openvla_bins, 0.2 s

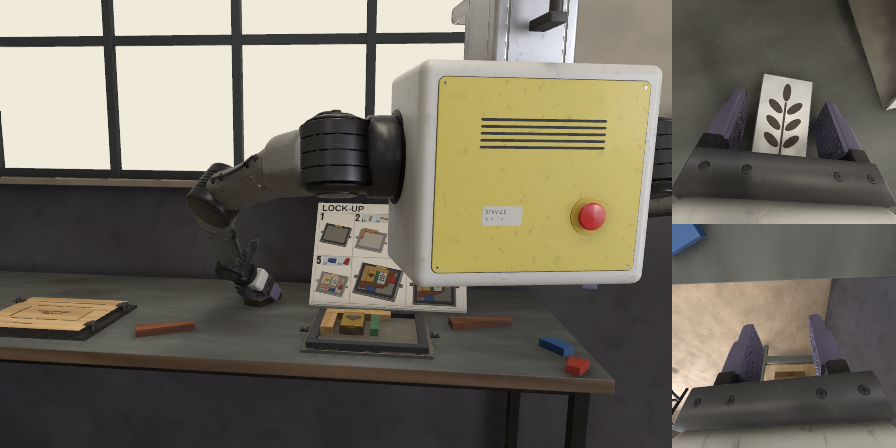R 583 133 1224, -11 98 15, -4 -16 99, 49. L -200 188 1439, 36 52 77, 88 8 -47, 70. Base. Camera 1288, 1 -99 -15

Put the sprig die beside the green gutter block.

128 128 128 128 128 128 133 128 128 128 128 128 128 81 128 128 128
